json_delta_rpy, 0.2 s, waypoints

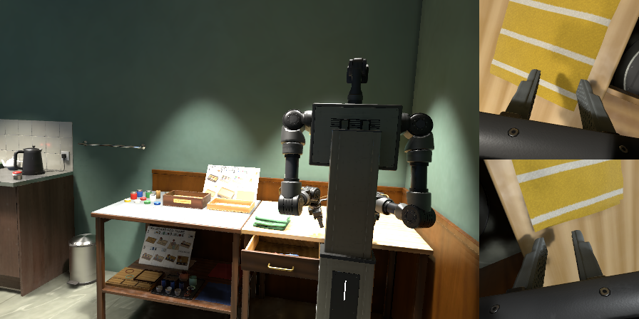R 363 -126 871, 44 10 -89, 90 1 44, 31. L 371 111 872, 42 -28 -86, -91 -15 -40, 44. Base. Camera -1502 104 1423, 96 25 -12, 26 -97 3

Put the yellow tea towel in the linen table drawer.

{"right": {"position": {"x": 5.1, "y": -9.4, "z": 4.5}, "rotation": {"roll": -0.5, "pitch": 0.5, "yaw": -0.3}}, "left": {"position": {"x": 7.9, "y": -10.8, "z": 3.1}, "rotation": {"roll": -5.4, "pitch": 1.9, "yaw": 1.5}, "grip": 0.43}, "base": {"forward": 0.1, "left": 0.0, "turn_left": 0.0}}
